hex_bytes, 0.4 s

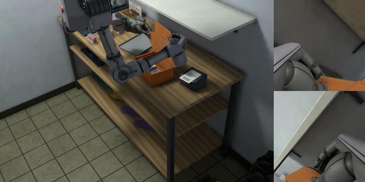R 143 913 1606, -55 6 83, 84 1 55, 18, tips 15 30 125, 22 62 126, 5 63 125, -12 63 122, -31 63 110. L 19 1012 1840, 65 26 -72, -74 0 -67, 2, tips 15 -36 125, 21 -52 126, 5 -53 126, -11 -54 123, -30 -56 109. Base. Camera 1205, -4 63 78, 100 6 0

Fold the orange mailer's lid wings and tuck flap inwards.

8097FA8168017F87FAFF28018618077F577C80480079980281678F802818782801800800800800800800FFF8326667207F88F77818008547B77F78197EC80D84A801800800800
